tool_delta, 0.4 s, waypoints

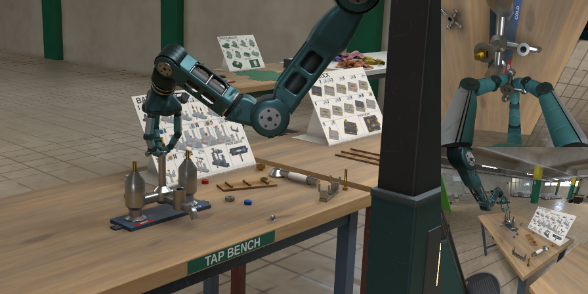R -142 405 1629, 0 100 1, 41 1 -91, 14, tips 0 -21 151, 4 2 151, -16 9 152. Base. Camera 1465, 0 24 97, 100 -1 0

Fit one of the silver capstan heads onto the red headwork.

R453472513499500490487t500512495i492493494m514488492 B500500500
